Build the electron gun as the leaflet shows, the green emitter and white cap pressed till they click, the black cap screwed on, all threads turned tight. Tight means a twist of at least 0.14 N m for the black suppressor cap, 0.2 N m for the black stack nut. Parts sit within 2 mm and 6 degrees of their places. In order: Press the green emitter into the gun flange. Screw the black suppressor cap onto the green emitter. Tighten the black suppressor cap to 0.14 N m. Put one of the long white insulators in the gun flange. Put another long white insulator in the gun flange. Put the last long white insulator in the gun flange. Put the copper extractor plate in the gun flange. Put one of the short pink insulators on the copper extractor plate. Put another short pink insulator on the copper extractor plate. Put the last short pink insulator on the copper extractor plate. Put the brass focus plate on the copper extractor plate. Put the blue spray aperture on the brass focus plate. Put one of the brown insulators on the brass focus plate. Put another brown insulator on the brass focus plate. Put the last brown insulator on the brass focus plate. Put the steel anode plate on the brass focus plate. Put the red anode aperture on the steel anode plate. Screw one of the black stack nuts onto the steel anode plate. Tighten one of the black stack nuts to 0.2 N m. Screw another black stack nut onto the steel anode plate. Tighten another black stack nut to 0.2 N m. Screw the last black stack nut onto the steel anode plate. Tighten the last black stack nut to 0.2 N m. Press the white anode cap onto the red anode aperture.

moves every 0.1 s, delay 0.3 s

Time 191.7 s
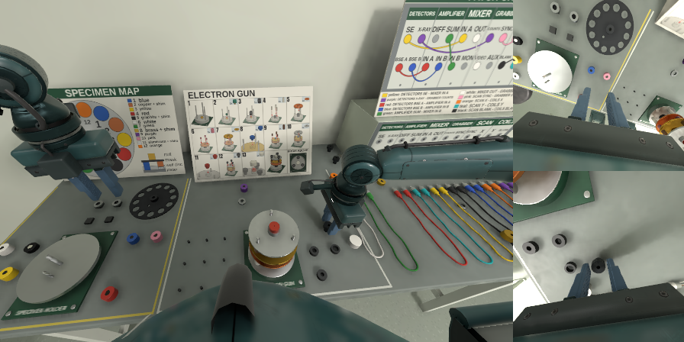C542 R546611316499600499492501600026e612533290 L422570309501600499597500525029e368533260

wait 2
R499494500500494500500
R498485499500486500500
R495473498500472499500e499486500
R491464495500460499500e497482501
R485461493500454500500e494480503
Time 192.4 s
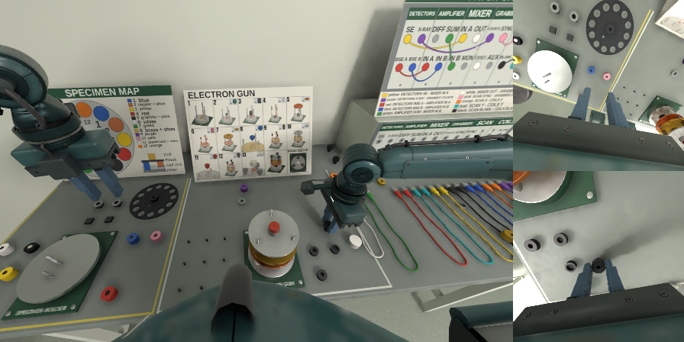C542 R545610316499600499486501599024e612533290 L422570309501600499597500525029e368533260

R480463490500452500500
R476466489500451500500 L500500500
R473469486500450500500
R471473485500451500500
R469475485500451500500e474484517
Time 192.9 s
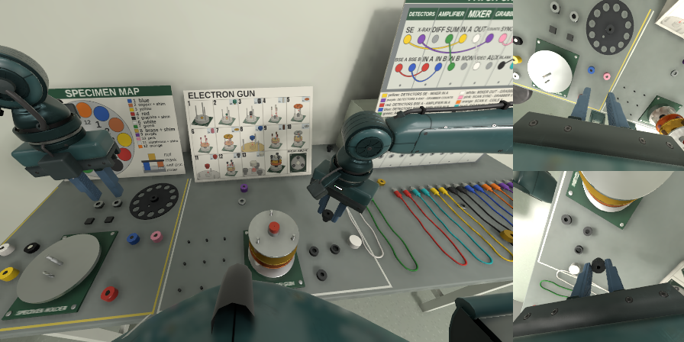C542 R538591313500600500422500562024e610525291 L422571309501600499597500525029e368533260

R466477484499452500500e471483518
R465479483499452500500e468485518
R464482482500451500500e466491519
R464485482500451500500e464493518
R463490482499452500500e461496518
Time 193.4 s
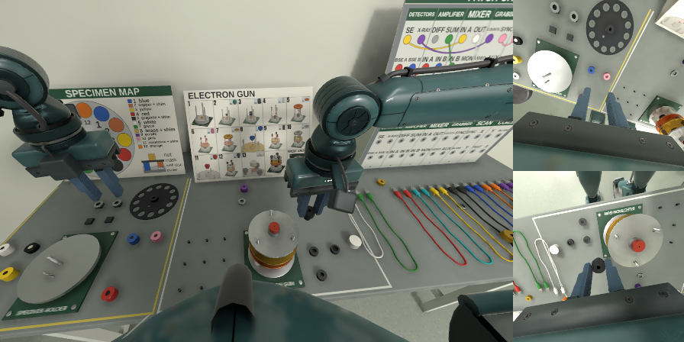C542 R521577304500600499403500478024e598517300 L422571309501600499597500525029e368533260

R464494483499454501500e461497515
R469501485500460501500
R476507488500468501500
R486509493500478500500
R494508497500487500500
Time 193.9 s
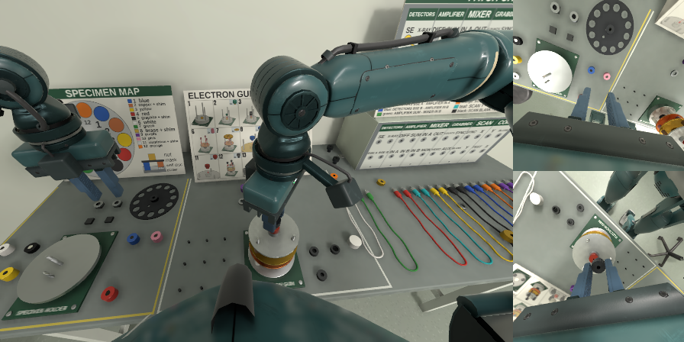C542 R502572295500600499454499411024e578513309 L422571309501600499597500525029e368533260

R499505500500494501500
hold
hold
hold
hold
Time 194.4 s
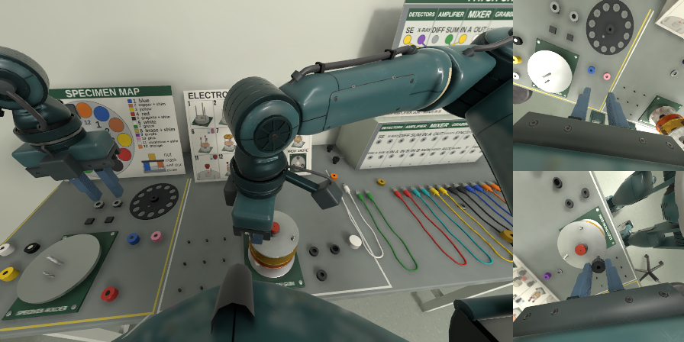C542 R497575292499600499482499402024e569516312 L422571309501600499597500524029e368533260

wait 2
R500501500
R500503500
R500504500
R499504500
R499504500
R500504500
hold
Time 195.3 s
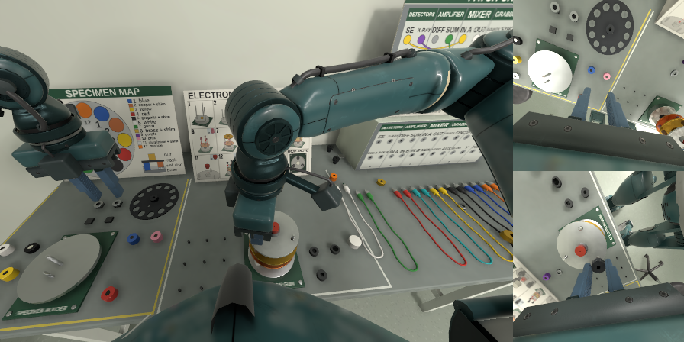C542 R497576293499600499482499402024e570517313 L422571309501600499597500525029e368533260

hold
hold
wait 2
R500503500
R500506500
R500507500
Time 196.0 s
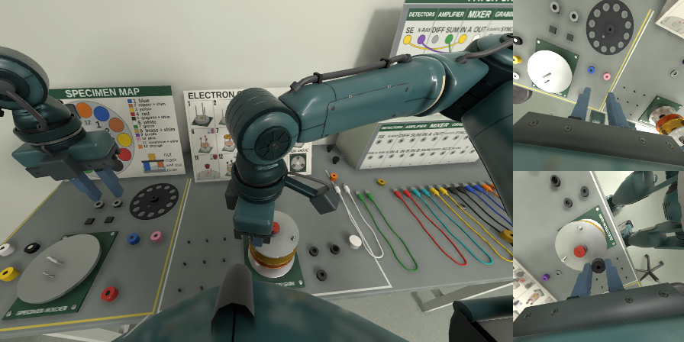C542 R497578293499600499482499402024e569518313 L422571309501600499597500525029e368533260

R500505500500503500500
R500502499500521500500e499494498
R500502499500542500500
R500502499499552500500e498488496
R500502499499555500500
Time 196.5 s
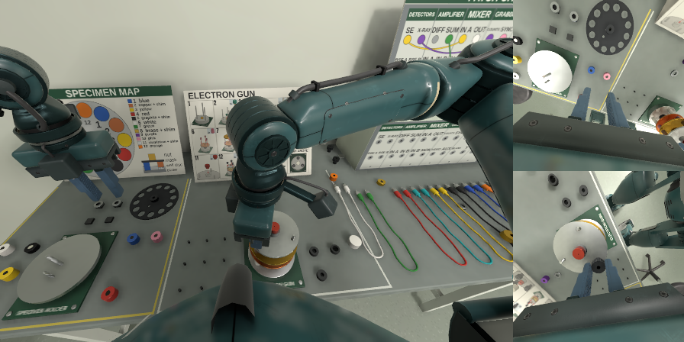C542 R497580293499600499477499403024e569519313 L422571309501600499597500525029e368533260

R500502499500555500500
R500502499500555500500e498488496
R500502499499555500500
R500502499499555500500e498486495
R500502499499555500500
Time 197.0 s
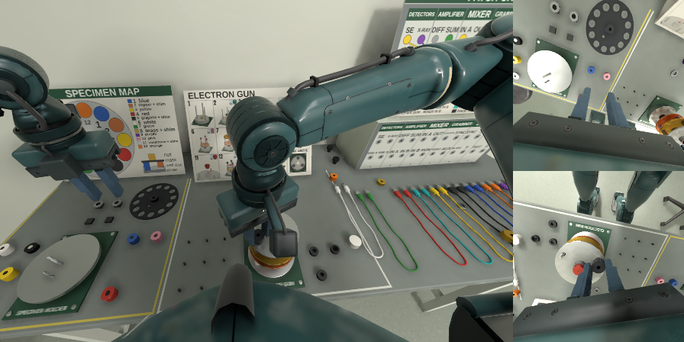C542 R497580293499600500408499461024e569513311 L422571309501600499597500525029e368533260

R500502499500555500500
R500502499500555499500e496486494
R500502499499555500500
R500502499499555500500e496484492
R500502499500554500500
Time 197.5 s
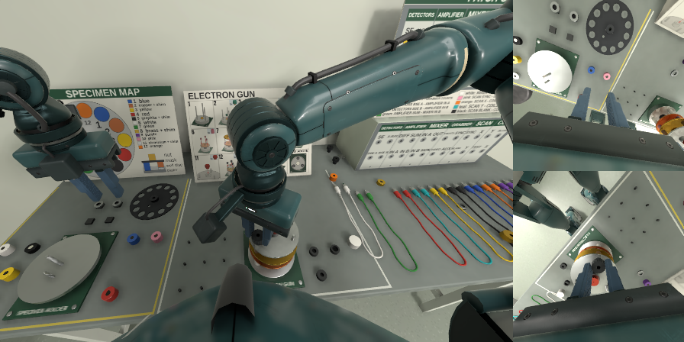C542 R497580293499600500417499556024e568507309 L422571309501600499597500524029e368533260

R500502499500555499500e494483491
R501503499500555500500
R501503499500555500500e494483489
R501503499499555500500
R501503499499555499500e491482488
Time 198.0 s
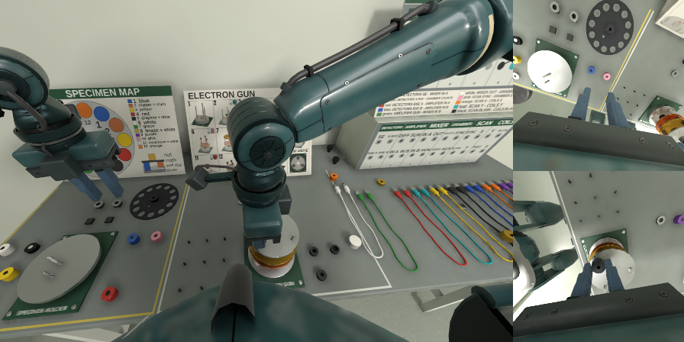C542 R497580293499600500501500600024e566498305 L422571309501600499597500525029e368533260

R501503499500554499500
R501503499500555499500e488481485
R501503499500555499500
R502503499500555499500e487481483
R502503499500555499500
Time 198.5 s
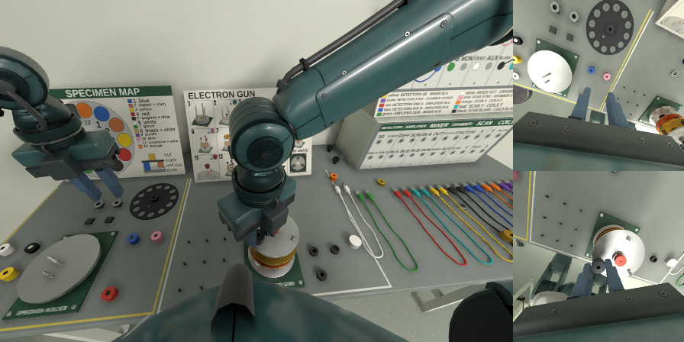C542 R497580293499600500584501554024e563489298 L422571309501600499597500525029e368533260

R502503499500555499500e484482480
R502503499500555499500e488488486
R502503499500556499500e494496495
R502503499500552499500
R502503499500533499500
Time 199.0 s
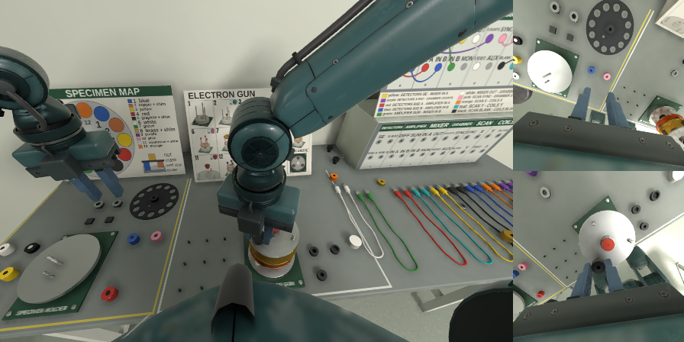C542 R496580293499600500591501459024e557479289 L422571309501600499597500525029e368533260

R502503499500513499500
hold
hold
R501502499499500499510
R501501499499496499507
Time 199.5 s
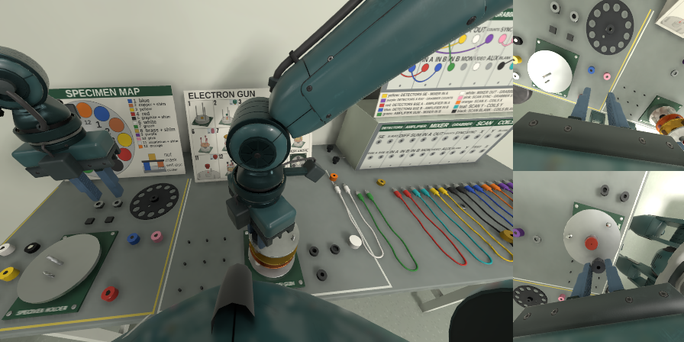C542 R496580293499600500553501415024e554477286 L422571309501600499597500525029e368533260

R500501500500478500500
R499499500500459500500
R499500500500449500500
R500500501500447501500e513518519
R500500500499447501500
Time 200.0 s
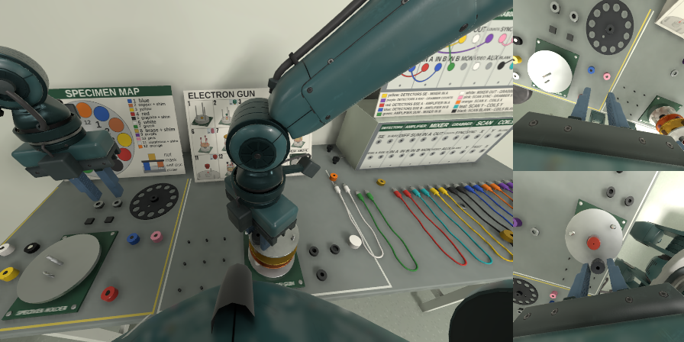C542 R497580293499600499570500428031e555478287 L422571309501600499597500525029e368533260

R500500500500447500500
R499500500500447500500e508518514
R499500500500447500500
R500500500500447500500e506516511
R500500500500447500500
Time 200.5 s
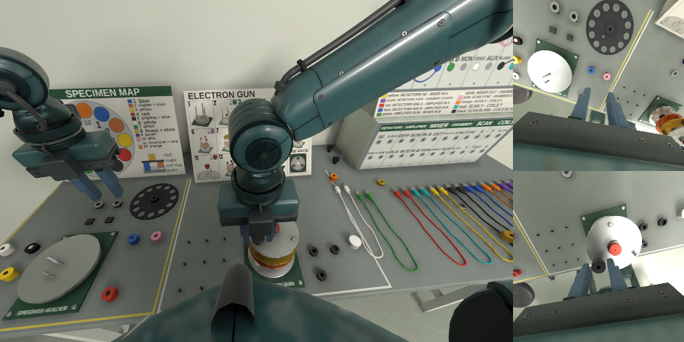C542 R497580293499600499599501516031e562488298 L422571309501600499597500524029e368533260

R500500500500447500500
R500500500500447500500e505516510
R500500500500447500500
R500500500500447500500e503514508
R499500500500447500500
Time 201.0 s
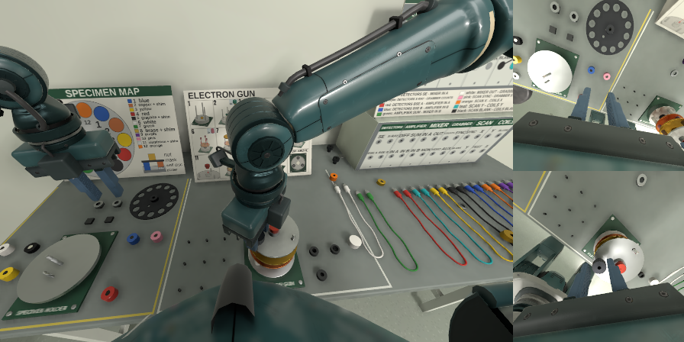C542 R497580293499600499542501591031e566497304 L422571309501600499597500525029e368533260

R499500500500447500500
R500500500500447500500e502514506
R500500501500447500500
R500500500500447500500e501513505
R500500500500446500500
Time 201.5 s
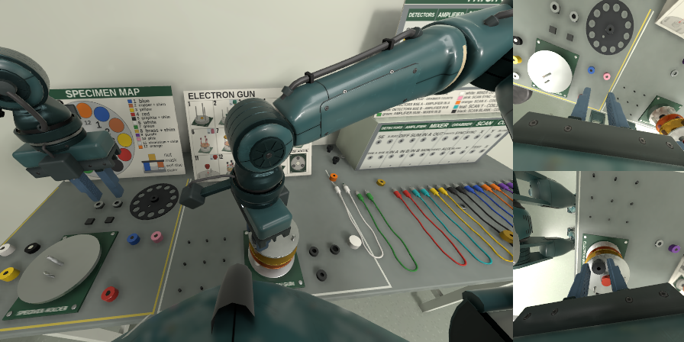C542 R496580292499600499449500586031e567506309 L422571309501600499597500524029e368533260

R500500500500447500500e501511504
R500500500500447500500
R499500500500447500500
R500500500500447500500e500509503
R500501500500447500500
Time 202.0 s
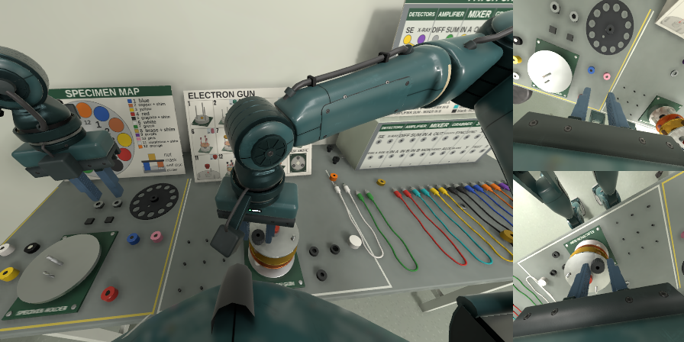C542 R497580293499600499400499507031e568513311 L422571309501600499597500525029e368533260

R500500500500447500500
R500500500500447500500
R500500500500451500500e500507502
R500500500500468500500
R500500500500492500469
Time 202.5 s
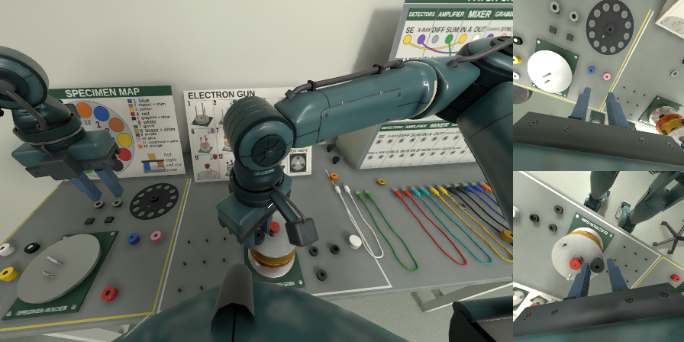C542 R496580293500600499438499421031e568519313 L422571309501600499597500525029e368533260

R500500500500521500500
R500500500500544500500
R500500499500555500500e500489497
R500500498500558500500
R500501498500558500500e500487496
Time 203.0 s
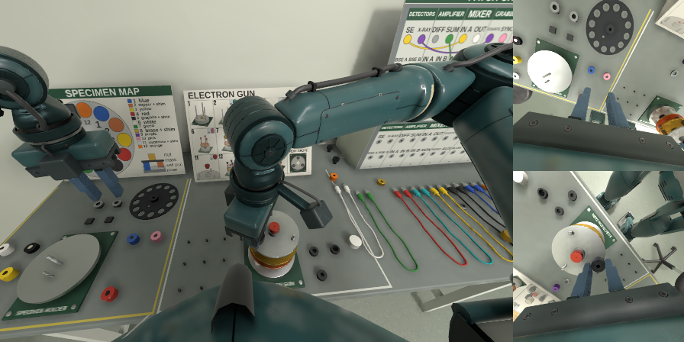C542 R496580293500600499452499412024e568520314 L422571309501600499597500525029e368533259

R499501498500558500500
R499501498500557500500e498486496
R499501497499557501500
R498501498499557501500e499486495
R498501498499557501500
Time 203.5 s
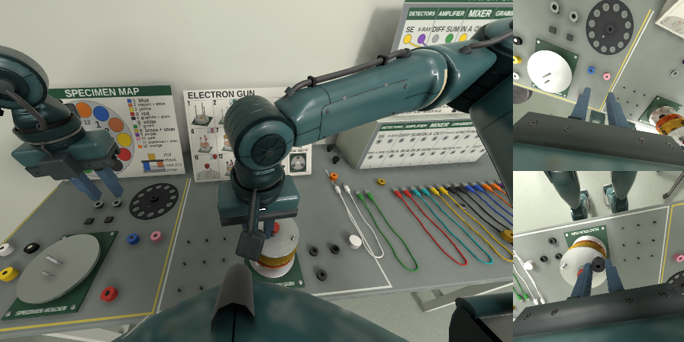C542 R497580293500600500400500498024e568514312 L422571309501600499597500525029e368533260

R498501498500558500500
R497501498500558500500e497485494
R497501498500558501500
R497501499500557501500e496484492
R497501499500557501500
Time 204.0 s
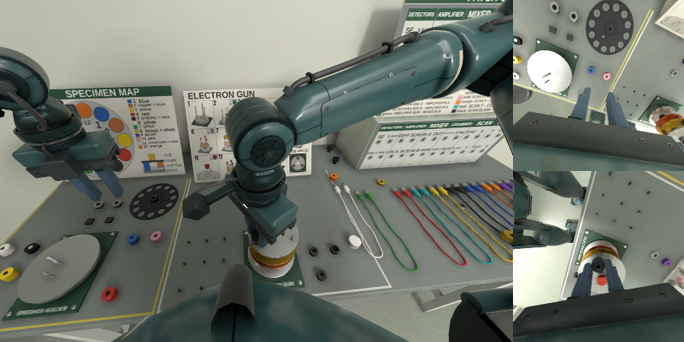C542 R497580293500600499447501585023e568508309 L422571309501600499597500524029e368533260

R497501499500557501500e495483491
R497501500500558501500
R498501500501558500500e493482489
R498502500501557500500
R498502500501557500500e491480486
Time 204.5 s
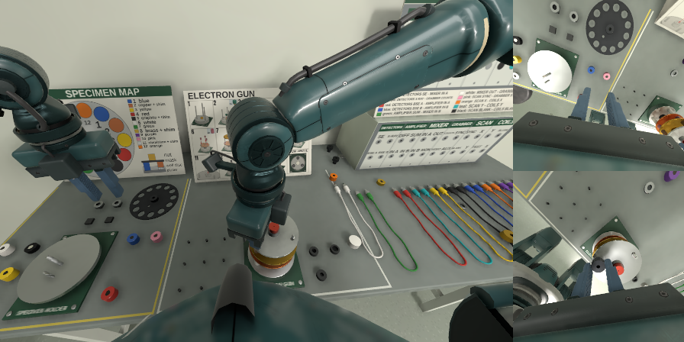C542 R497580293500600499547501588023e566499305 L422571309501600499597500525029e368533260

R498502500500558500500
R499502501500558500500e489480484
R499502501501557500500
R500502501501557500500
R500502501501558500500e485480480
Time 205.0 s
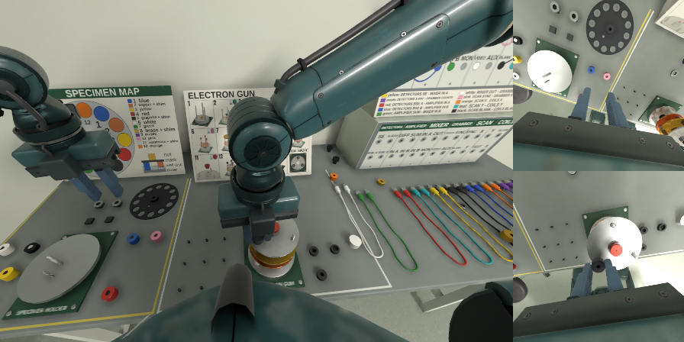C542 R497580292500600499600500504023e562489299 L422571309501600499597500525029e368533260

R501502500500558499500
R501502500500558499500e481481476
R501502500500554499500
R502502500501534499500
R502502500500514499500
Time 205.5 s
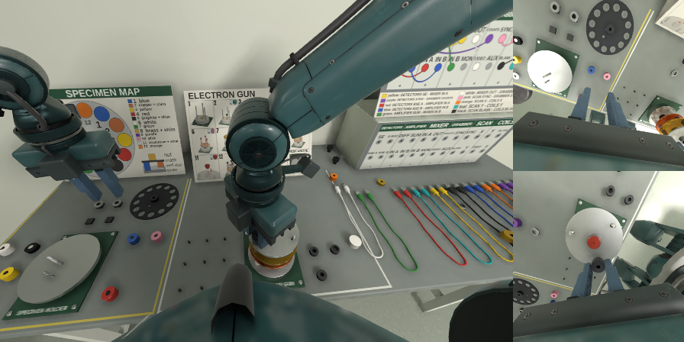C542 R496580293499600499554500416023e556479289 L422571309501600499597500525029e368533260

hold
hold
R500500500500500500500
hold
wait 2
R501501500500477500510
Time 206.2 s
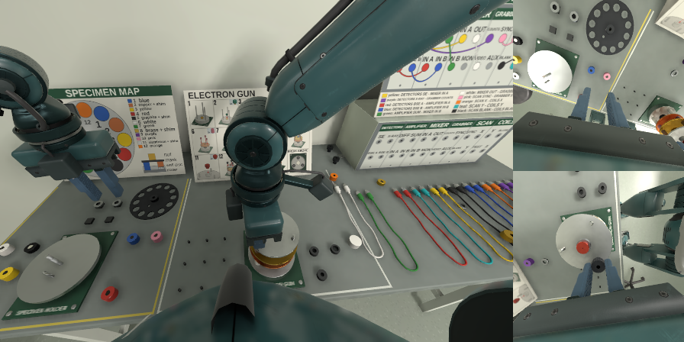C542 R496580293499600499515499401023e552475283 L422571309501600499597500525029e368533260

R501502499500454500507
R501502499500444500500e515518523
R500500500500443500500
R500500500500443500500e513519520
R500500501499444500500
R500500500499444500500e510519517
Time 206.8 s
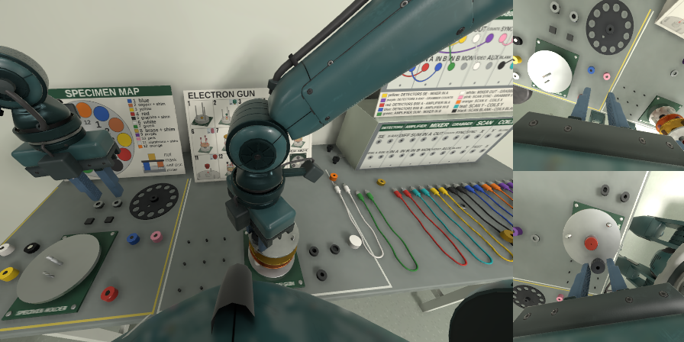C542 R496580292499600499563500422030e556479289 L422571309501600499597500524029e368533259

R499500500500444501500
R499500500500444501500
R500500500500444500500e507518513
R500500500500443500500
R499500500500444500500e505516510
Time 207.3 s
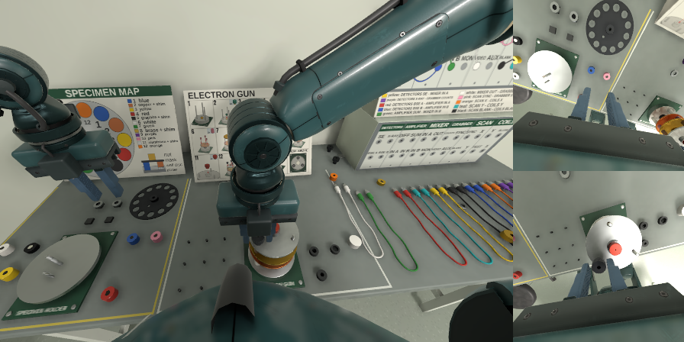C542 R496580292499600499599501514030e563490299 L422571309501600499597500525029e368533260

R499500500500444500500
R500500500500444500500e504516509
R500500500500444500500
R500500500500444500500e503515508
R500500500500444500500
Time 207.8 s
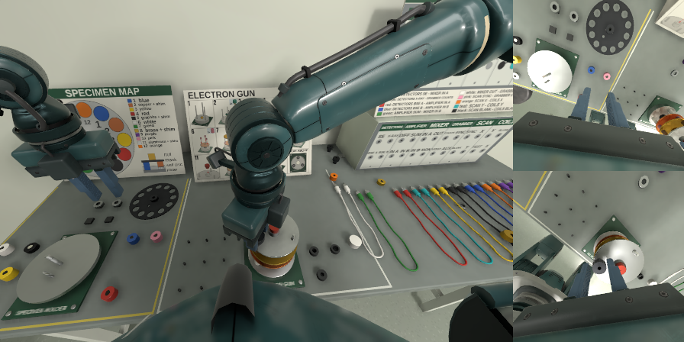C542 R496580292499600499539501592030e566499305 L422571309501600499597500525029e368533260

R500500500500443500500e502514506
R500500500500443500500
R500500500500444500500e501513505
R500500500500444500500
R499500500500444500500e501512505
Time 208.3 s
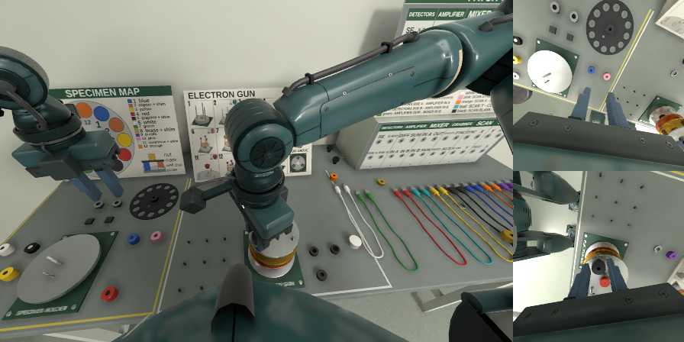C542 R496580292499600499441500581030e568508310 L422571309501600499597500524029e368533260

R499500500500444500500
R500500500500444500500e501511504
R500500500500443500500
R500500500500444500500
R500500500500443500500e500511503
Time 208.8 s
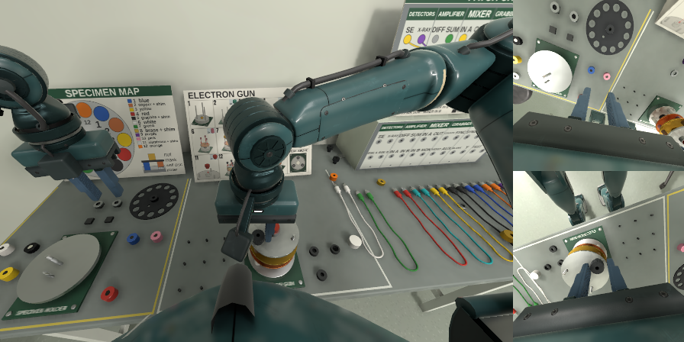C542 R496580293500600499400499491030e568515312 L422571309501600499597500525029e368533260

R500500500500447500500
R500500500500467500500
R500501500500492500469
R500500500500521501500e502494498
R500500500500544500500
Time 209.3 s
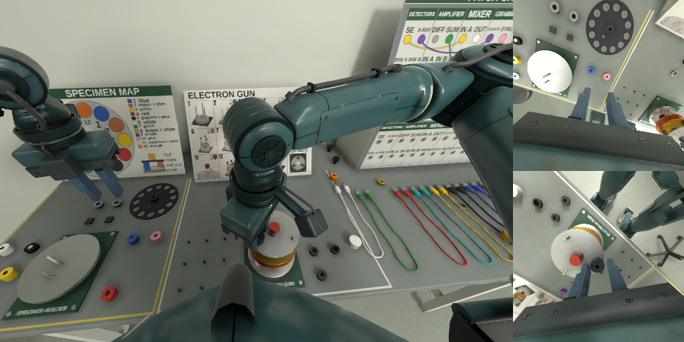C542 R496580292500600499455499411030e568521314 L422571309501600499597500524029e368533260

R500500499500555500500
R499500498500558500500e499488497
R499500498500558500500
R499500497499558500500e499484495
R499500497499558501500
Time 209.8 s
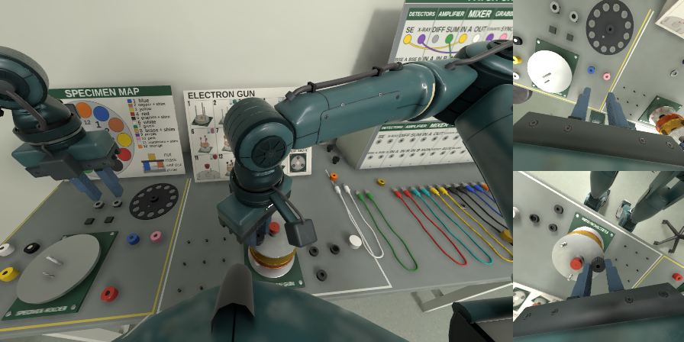C542 R497580293500600500423499436024e568519313 L422571309501600499597500525029e368533260

R498500497499558501500
R498501497499558501500e497487495
R497501497499559501500
R497501497500558501500
R497501498500558500500e496485494
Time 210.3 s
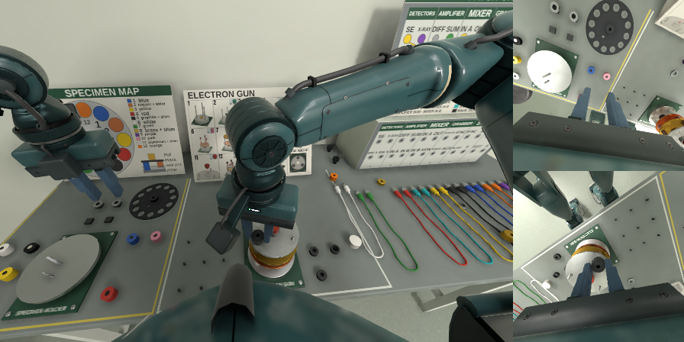C542 R497580293500600500406500534024e568512311 L422571309501600499597500525029e368533259

R498501499499558501500
R498501499500558501500e497484492
R498501499500558501500
R498501499500559500500e494482491
R498501499500559500500
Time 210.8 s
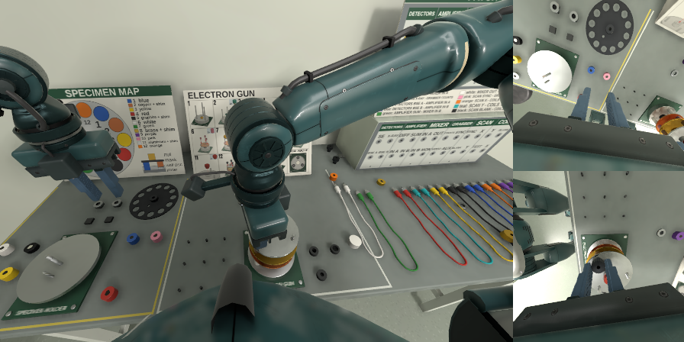C542 R497580293500600499482501598023e567505308 L422571309501600499597500524029e368533260

R498501499500558500500e493481489
R498501500500558501500
R499501500500558500500
R499502500501558500500e490480486
R499502500501559500500
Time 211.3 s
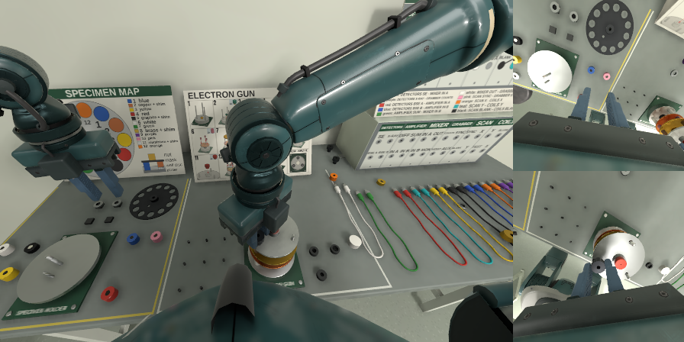C542 R497580293500600499576501565023e565496303 L422571309501600499597500525029e368533260

R499502500500559500500e487479482
R500502500500558500500
R500502499500558500500
R500502499500559499500e483480479
R500502499500558499500
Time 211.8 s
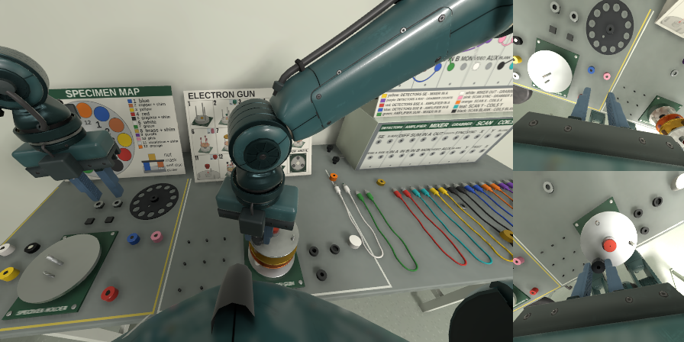C542 R496580293499600499594500467023e560486296 L422571309501600499597500525029e368533260

R500502499500555499500
R501502499500535500500
R501502499500514500500
hold
hold
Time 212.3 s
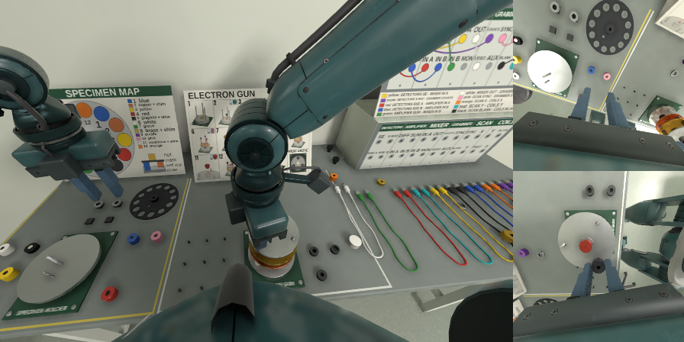C542 R496580293499600499521499402023e553476285 L422571309501600499597500525029e368533260

R500500500500500500500
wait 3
R500501499500479500510
R500502499500457500507
R501501500500448500500e514517521
R500500501500447500500
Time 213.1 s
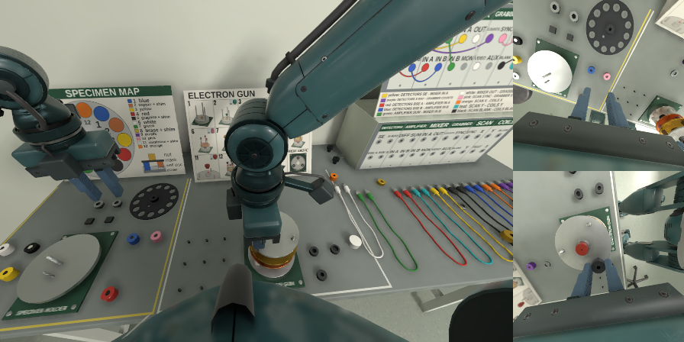C542 R496580293499600499512499401024e552475284 L422571309501600499597500525029e368533260

R500500500500447500500e512518518
R500500500500447500500
R500500500499447500500e510518516
R499500500499447500500
R499500500500447500500
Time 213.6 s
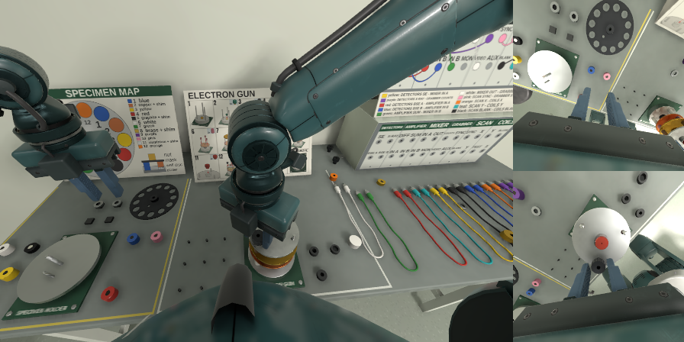C542 R496581293499600500588500452030e559484294 L422571309501600499597500525029e368533260

R500500500500447501500e508517512
R500500500500446500500
R500500500500447500500
R500500500500447500500e505516510
R500500500500447500500
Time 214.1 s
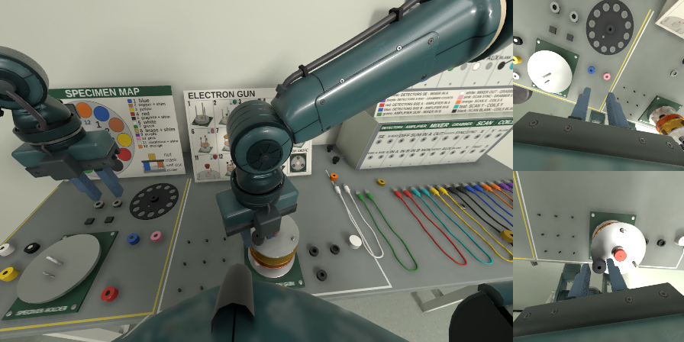C542 R497581293499600499589501546030e564494302 L422571309501600499597500525029e368533260

R500500500500447500500e503514507
R499500500500446500500
R499500500500446500500
R500500500500447500500e502513506
R500500500500447500500
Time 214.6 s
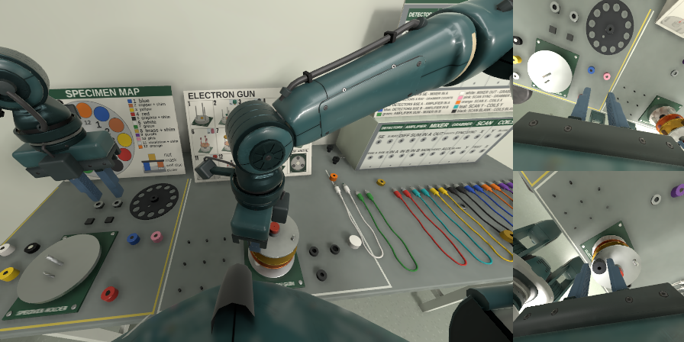C542 R497581293499600499512501599030e567502307 L422571309501600499597500525029e368533260

R500500500500447500500
R500500500500447500500e501512505
R500500500500447500500
R500500500500447500500
R500500500500446500500e501512504
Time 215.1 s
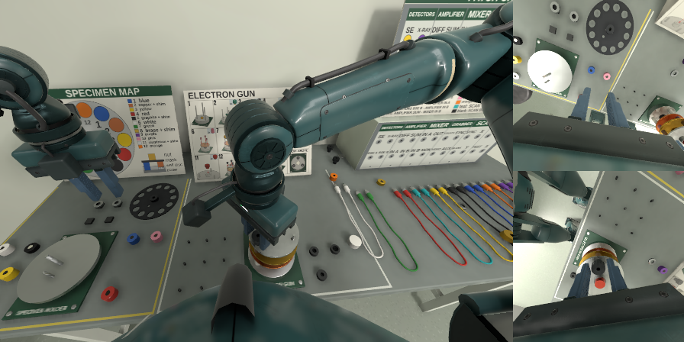C542 R496581293499600499424500565030e568510310 L422571309501600499597500525029e368533260

R500500500500446500500
R499500500500447500500e500509503
R500500500500447500500
R500500500500447500500
R500500500500446500500e501510503
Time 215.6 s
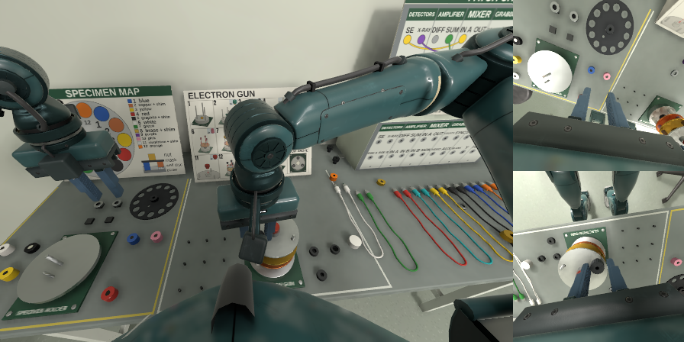C542 R496581292499600499403499474030e568516313 L422571309501600499597500524029e368533260

R499500500500450500500
R500500500500468500500
R500500500500492500469
R500500500500521501500
R500501500500544500500e501488497
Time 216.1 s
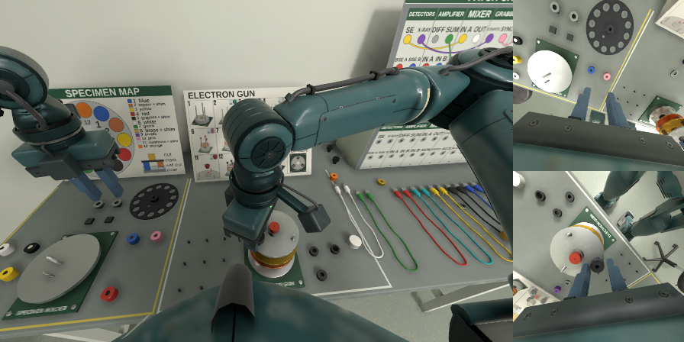C542 R496581292500600499462499407030e568522314 L422571309501600499597500525029e368533260

R500500500500555500500
R500500500500557500500
R500500499500557500500
R499500498499557500500e498488496
R498500497499557500500
